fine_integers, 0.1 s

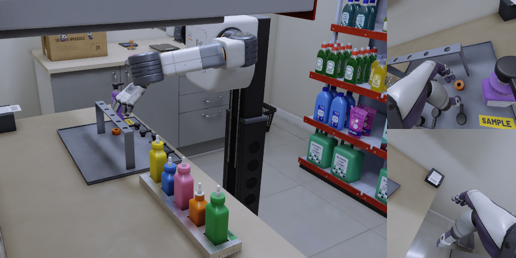R 492 -435 325, 0 0 -100, 100 0 0, 96, tips 15 -12 123, 21 106 124, 4 106 125, -13 107 122, -28 104 102. L 411 -70 80, 11 -23 -97, -89 -46 0, 43, tips 15 -18 124, 24 -76 125, 6 -75 125, -10 -40 66, -21 -39 60. Base. Camera 792 1346 640, -40 -83 -39, -90 43 1
49158,-43495,32451,-22213,-22200,10,9600,1498,-1203,12307,2111,10564,12424,396,10633,12532,-1253,10668,12163,-2813,10436,10223,41123,-7028,8037,25542,-15485,3271,4278,1531,-1787,12412,2395,-7583,12536,644,-7545,12503,-1014,-3995,6591,-2105,-3920,5952,0,0,0

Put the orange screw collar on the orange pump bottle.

49174,-43417,32478,-22211,-22210,3,9600,1492,-1200,12307,2112,10562,12425,393,10631,12533,-1256,10666,12164,-2815,10434,10224,43057,-6861,6149,25602,-15381,3314,4262,1517,-1797,12412,2396,-7568,12534,646,-7549,12499,-1028,-4071,6528,-2131,-3923,5891,-3,11,0
